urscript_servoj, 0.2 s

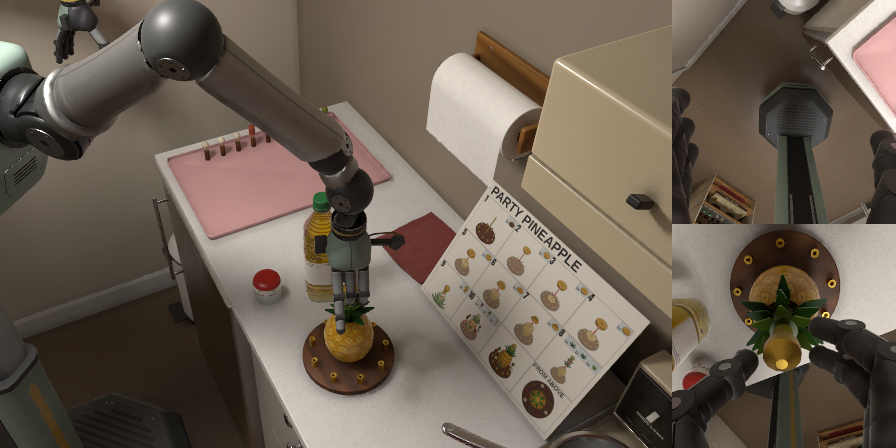R joints 14 132 -78 105 -25 27 -119, 144 -700 217, 1 1 -100, -90 -43 -1, 37, tips 0 -29 145, 23 27 147, 0 26 146, -23 101 131. L joints 123 19 -125 92 -66 30 -110, 570 124 309, 0 0 -100, 0 -100 0, 126, tips 0 76 145, 23 -74 147, 0 -74 147, -23 -74 147. Torso joints 919. Base. Camera -616 -944 1113, 69 24 -68, 33 -94 0
servoj([0.2511, 2.3078, -1.3565, 1.8391, -0.4435, 0.4782, -2.0734]) # right
rq_move(180) # right
set_thumb([0.000, -0.029, 0.145]) # right
set_index([0.023, 0.027, 0.147]) # right
set_middle([0.000, 0.026, 0.146]) # right
set_ring([-0.023, 0.101, 0.131]) # right
servoj([2.1443, 0.3323, -2.1741, 1.6048, -1.1568, 0.5243, -1.9244]) # left
rq_move(0) # left
set_thumb([0.000, 0.076, 0.145]) # left
set_index([0.023, -0.074, 0.147]) # left
set_middle([0.000, -0.074, 0.147]) # left
set_ring([-0.023, -0.074, 0.147]) # left
set_torso([0.919])
set_base([0.000, 0.000, 0.0000])

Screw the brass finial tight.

servoj([0.2175, 2.3157, -1.3613, 1.8417, -0.4018, 0.4838, -2.2277]) # right
set_thumb([0.000, -0.028, 0.145]) # right
set_index([0.023, 0.026, 0.147]) # right
set_ring([-0.023, 0.103, 0.129]) # right
servoj([2.1445, 0.3329, -2.1738, 1.6057, -1.1568, 0.5242, -1.9240]) # left
set_base([0.000, 0.000, -0.0004])
